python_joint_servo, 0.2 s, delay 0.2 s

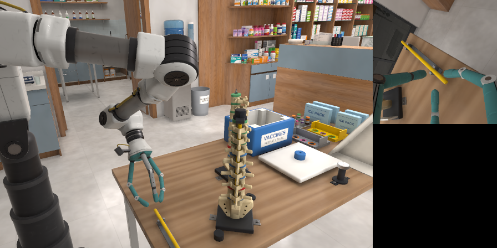R joints 84 22 -134 124 74 -99 25, 335 -240 60, -3 -71 -70, 3 70 -71, 38, tips 0 -25 199, 22 13 200, -22 13 199. Torso joints 409. Base. Camera 111 -860 566, 46 81 -36, 87 -50 -3
arm.servo_j([1.462, 0.375, -2.337, 2.168, 1.292, -1.728, 0.429])
arm.gripper.move(0.038)
arm.move_thumb(0.000, -0.025, 0.199)
arm.move_index(0.022, 0.013, 0.200)
arm.move_middle(-0.022, 0.013, 0.199)
torso.move(0.409)
base.move(0.000, 0.000, 0.000)

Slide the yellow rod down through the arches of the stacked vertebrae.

arm.servo_j([1.442, 0.372, -2.350, 2.146, 1.269, -1.713, 0.424])
arm.gripper.move(0.028)
arm.move_thumb(0.000, -0.020, 0.199)
arm.move_index(0.018, 0.010, 0.200)
arm.move_middle(-0.018, 0.010, 0.199)
